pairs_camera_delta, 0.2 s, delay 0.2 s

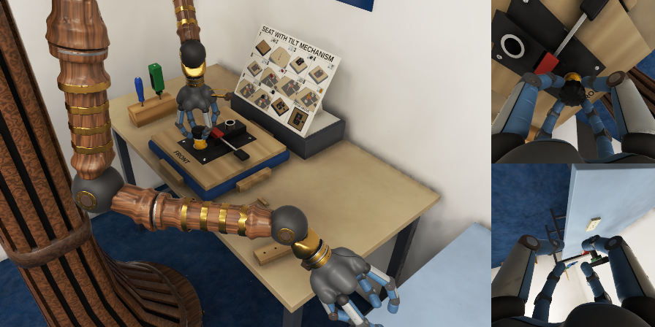R 281 325 915, 69 70 18, 70 -58 -43, 53, tips 0 -37 179, 36 0 179, 0 36 179, -37 0 179. L -161 -116 1475, 0 79 61, 56 51 -66, 54, tips 0 36 178, 36 -1 179, 0 -37 179, -37 0 179. Base. Camera 1772, -2 -78 -62

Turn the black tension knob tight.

R: position x=+0 y=+0 z=+0 grip=+1 thumb thumb_x=+0 thumb_y=+1 thumb_z=+0 index index_x=+1 index_y=+0 index_z=+0 middle middle_x=+0 middle_y=+0 middle_z=+0 ring ring_x=+0 ring_y=+0 ring_z=+0 | L: position x=+0 y=+0 z=+0 rotation rx=+0.0 ry=+0.0 rz=+0.0 grip=+13 thumb thumb_x=+0 thumb_y=+7 thumb_z=+1 index index_x=+7 index_y=+1 index_z=+0 middle middle_x=+0 middle_y=-5 middle_z=+0 ring ring_x=-6 ring_y=+0 ring_z=-1 | base forward=+0 left=+0 turn_left=+0.0
